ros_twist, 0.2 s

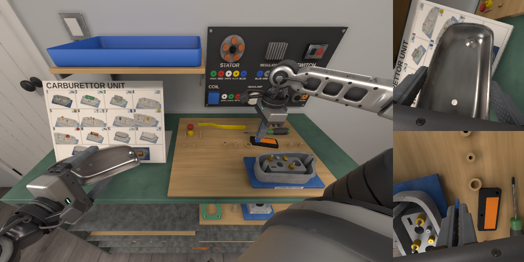R 307 -444 116, 0 0 -100, 84 -55 0, 4. L 446 45 135, 71 -68 -20, -25 3 -97, 89. Base. Head -33 40. Camera 112 -46 448, 64 -42 -64, -54 -84 0

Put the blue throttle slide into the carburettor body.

right_twist: {linear: {x: -0.225, y: 0.086, z: 0.102}, angular: {x: 0.00, y: 0.00, z: 0.00}}
right_gripper: {position: 0.005}
left_twist: {linear: {x: 0.000, y: 0.000, z: 0.000}, angular: {x: 0.00, y: 0.00, z: 0.00}}
left_gripper: {position: 0.079}
cmd_vel: {linear: {x: 0.000, y: 0.000}, angular: {z: 0.00}}
head: {pan: 0.00, tilt: 0.00}
